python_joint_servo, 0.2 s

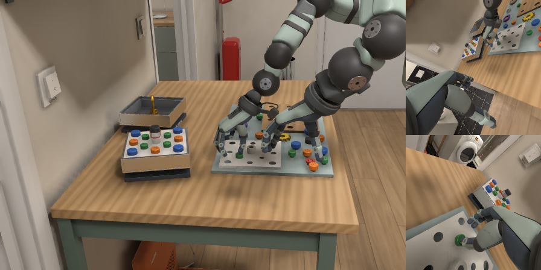R joints 106 -4 52 78 41 11 -20, 567 57 41, -1 0 -100, 96 27 -1, 30, tips 12 18 104, 20 60 106, 6 60 106, -9 33 55. L joints 143 0 -59 123 -68 -7 -49, 413 339 182, 1 0 -100, -90 44 -1, 81, tips 13 10 103, 18 -89 104, 3 -89 105, -11 -90 102. Torso joints 735. Base. Camera 439 1123 563, 17 -90 -40, -98 -16 -5
right.servo_j([1.848, -0.078, 0.908, 1.363, 0.721, 0.194, -0.345])
right.gripper.move(0.030)
right.move_thumb(0.012, 0.018, 0.104)
right.move_index(0.020, 0.060, 0.106)
right.move_middle(0.006, 0.060, 0.106)
right.move_ring(-0.009, 0.033, 0.055)
left.servo_j([2.489, -0.001, -1.023, 2.154, -1.188, -0.114, -0.853])
left.gripper.move(0.081)
left.move_thumb(0.013, 0.010, 0.103)
left.move_index(0.018, -0.089, 0.104)
left.move_middle(0.003, -0.089, 0.105)
left.move_ring(-0.011, -0.090, 0.102)
torso.move(0.735)
base.move(0.000, 0.000, 0.000)

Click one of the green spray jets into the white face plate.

right.servo_j([1.867, -0.066, 0.909, 1.402, 0.728, 0.211, -0.332])
right.gripper.move(0.027)
right.move_thumb(0.014, 0.021, 0.105)
right.move_middle(0.006, 0.060, 0.105)
right.move_ring(-0.009, 0.034, 0.055)
left.servo_j([2.492, -0.004, -1.025, 2.155, -1.189, -0.118, -0.851])
